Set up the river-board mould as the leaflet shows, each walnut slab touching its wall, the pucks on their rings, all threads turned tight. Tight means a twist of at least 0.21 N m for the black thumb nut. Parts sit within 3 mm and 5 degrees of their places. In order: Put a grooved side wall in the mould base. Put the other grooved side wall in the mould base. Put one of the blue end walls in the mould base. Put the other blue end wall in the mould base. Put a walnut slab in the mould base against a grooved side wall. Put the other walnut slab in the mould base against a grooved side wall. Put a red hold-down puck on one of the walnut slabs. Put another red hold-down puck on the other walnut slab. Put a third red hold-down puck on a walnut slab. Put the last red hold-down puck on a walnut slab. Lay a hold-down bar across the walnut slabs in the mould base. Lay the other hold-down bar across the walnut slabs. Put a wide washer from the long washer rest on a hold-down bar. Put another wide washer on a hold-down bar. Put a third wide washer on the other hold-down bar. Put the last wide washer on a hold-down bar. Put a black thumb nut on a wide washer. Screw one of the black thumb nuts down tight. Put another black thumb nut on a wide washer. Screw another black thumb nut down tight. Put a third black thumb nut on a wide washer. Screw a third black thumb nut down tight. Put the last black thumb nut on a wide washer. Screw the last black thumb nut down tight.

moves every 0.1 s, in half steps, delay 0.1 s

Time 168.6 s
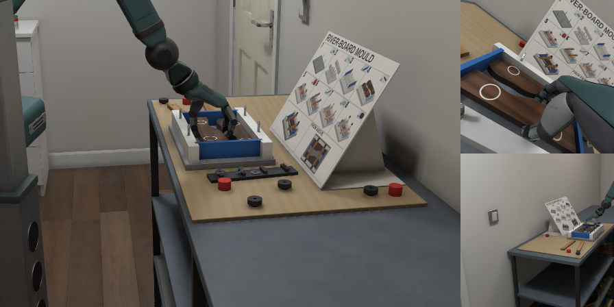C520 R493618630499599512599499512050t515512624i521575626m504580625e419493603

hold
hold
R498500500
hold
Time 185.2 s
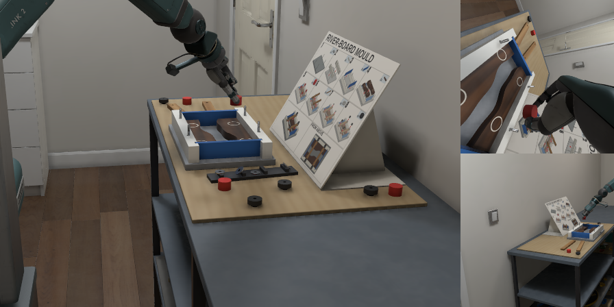C520 R508594628555584498503500600012t515528624i516566625m507545563e433507538

R527548475500506500500
R527554473499506502500
R518546481500506500500
R509536490
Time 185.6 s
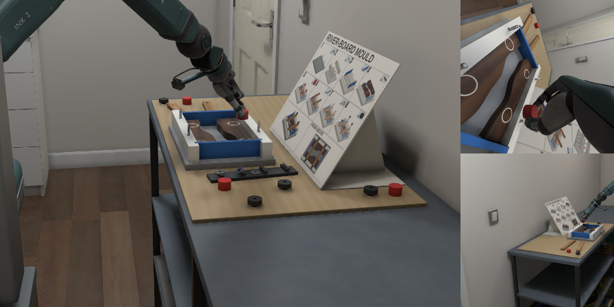C520 R512603623554584496507500600012t515528624i516566625m507545563e437510538

R503518497
R501506498
Rt502506499i500493498
R500500500
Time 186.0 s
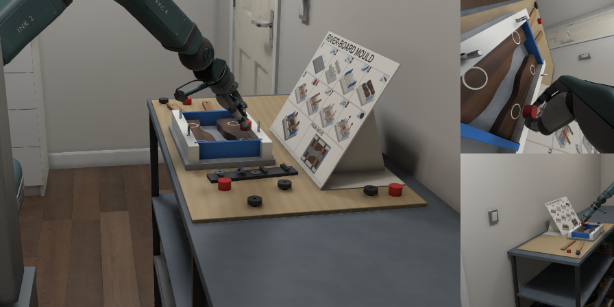C520 R513608622555584496508500600012t515528624i516566625m507545563e438512539

hold
R500506500499500502500
R502510501
R502518501
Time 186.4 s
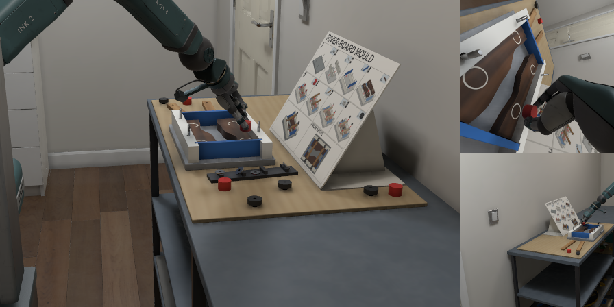C520 R513608622554584496508500600013t517527624i515566625m507545563e438512539

R500524500500500500500
R501524498t499507498i501494499
R500520500
R500512500
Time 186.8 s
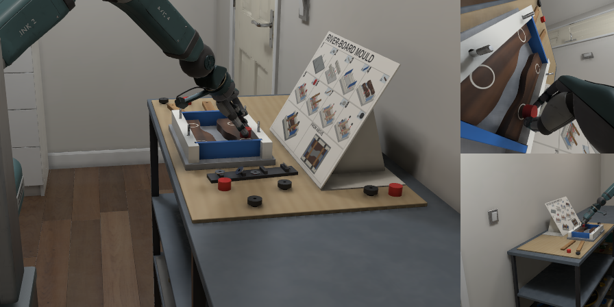C520 R514612622554584495508500600013t517527624i515566625m507545563e440515541

hold
hold
hold
R500502500
R500504500t500505499i501495499
